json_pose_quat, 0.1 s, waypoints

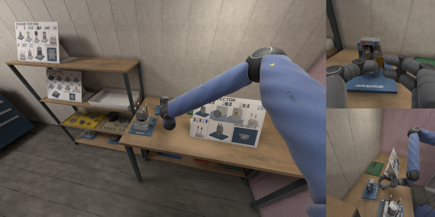R 834 170 935, 95 23 -19, 24 -97 -1, 10, tips 0 -18 159, 15 15 160, -15 15 160. Base. Camera 140 22 1453, 76 21 -62, 27 -96 0
{"arm": {"position": [0.834, 0.170, 0.935], "rotation": [0.078, -0.765, -0.089, -0.633], "gripper": 0.010, "thumb": [0.000, -0.018, 0.159], "index": [0.015, 0.015, 0.160], "middle": [-0.015, 0.015, 0.160]}, "base": [0.000, 0.000, 0.000]}

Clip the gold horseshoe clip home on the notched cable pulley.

{"arm": {"position": [0.840, 0.187, 0.901], "rotation": [0.077, -0.726, -0.084, -0.678], "gripper": 0.000, "thumb": [0.000, -0.014, 0.157], "index": [0.015, 0.012, 0.159], "middle": [-0.015, 0.012, 0.159]}, "base": [0.000, 0.001, 0.000]}
